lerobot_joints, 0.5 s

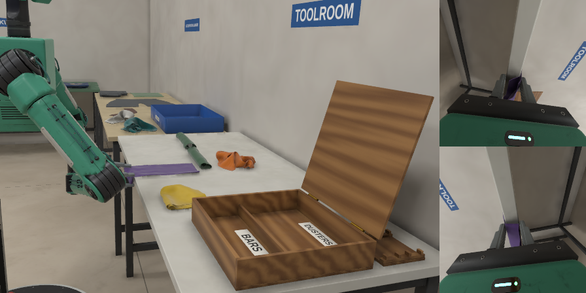R joints 40 19 -114 107 -55 -95 16, 423 17 837, 98 20 -6, -6 -1 -100, 31. L joints 24 44 -96 117 -68 -78 18, 420 136 837, 98 -16 -9, 9 0 100, 32. Torso joints 706. Base. Camera 299 -1587 1378, 28 93 -24, 96 -28 4
{"right_j1.pos": 39.9, "right_j2.pos": 19.3, "right_j3.pos": -114.1, "right_j4.pos": 106.8, "right_j5.pos": -55.4, "right_j6.pos": -94.9, "right_j7.pos": 15.7, "right_grip.pos": 28, "left_j1.pos": 24.2, "left_j2.pos": 44.0, "left_j3.pos": -96.4, "left_j4.pos": 116.8, "left_j5.pos": -68.0, "left_j6.pos": -78.3, "left_j7.pos": 18.1, "left_grip.pos": 29, "t1.pos": 705.7, "forward.pos": 0.0, "left.pos": 0.0, "turn_left.pos": 0.0}

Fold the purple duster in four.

{"right_j1.pos": 39.7, "right_j2.pos": 19.1, "right_j3.pos": -114.7, "right_j4.pos": 107.1, "right_j5.pos": -57.0, "right_j6.pos": -96.3, "right_j7.pos": 14.8, "right_grip.pos": 13, "left_j1.pos": 23.8, "left_j2.pos": 43.9, "left_j3.pos": -96.7, "left_j4.pos": 117.1, "left_j5.pos": -70.2, "left_j6.pos": -79.6, "left_j7.pos": 17.6, "left_grip.pos": 13, "t1.pos": 705.2, "forward.pos": 0.0, "left.pos": 0.0, "turn_left.pos": 0.0}
